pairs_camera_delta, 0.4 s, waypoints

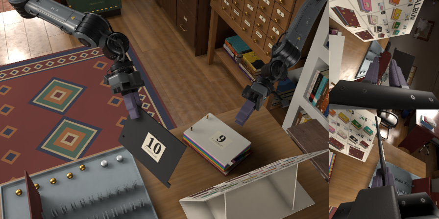R -82 13 1002, 30 95 -1, -60 18 -78, 9. L 247 32 1113, -60 77 -22, -18 -40 -90, 27. Base. Camera 1081, -2 -68 -73

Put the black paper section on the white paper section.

R: position x=+65 y=-6 z=+11 rotation rx=-6.7 ry=-20.5 rz=-0.2 grip=-9 | L: position x=-56 y=+5 z=-83 rotation rx=+16.9 ry=-0.3 rz=-6.7 | base forward=+0 left=+0 turn_left=+0.0
